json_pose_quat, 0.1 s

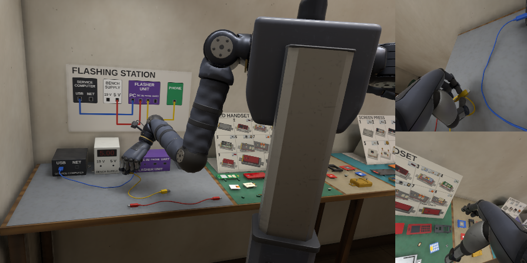R 492 -129 1115, 0 0 -100, 100 0 0, 96, tips 15 -12 123, 21 106 124, 4 106 125, -13 107 122, -28 104 102. L 162 544 864, 1 3 -100, 90 -43 0, 2, tips 19 -34 106, 18 -58 108, 6 -45 62, -10 -43 56, -22 -42 51. Base. Camera -783 142 1341, 95 15 -27, 18 -98 8
{"right": {"position": [0.492, -0.129, 1.115], "rotation": [0.001, -0.708, -0.706, 0.001], "gripper": 0.096, "thumb": [0.015, -0.012, 0.123], "index": [0.021, 0.106, 0.124], "middle": [0.004, 0.106, 0.125], "ring": [-0.013, 0.107, 0.122], "little": [-0.028, 0.104, 0.102]}, "left": {"position": [0.162, 0.544, 0.864], "rotation": [0.009, -0.846, -0.533, -0.013], "gripper": 0.002, "thumb": [0.019, -0.034, 0.106], "index": [0.018, -0.058, 0.108], "middle": [0.006, -0.045, 0.062], "ring": [-0.010, -0.043, 0.056], "little": [-0.022, -0.042, 0.051]}, "base": [0.000, 0.000, 0.000]}

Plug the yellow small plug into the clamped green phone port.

{"left": {"position": [0.188, 0.513, 0.866], "rotation": [0.007, -0.878, -0.478, -0.016], "gripper": 0.000, "thumb": [0.021, -0.049, 0.098], "index": [0.021, -0.045, 0.100], "middle": [0.006, -0.045, 0.063]}}
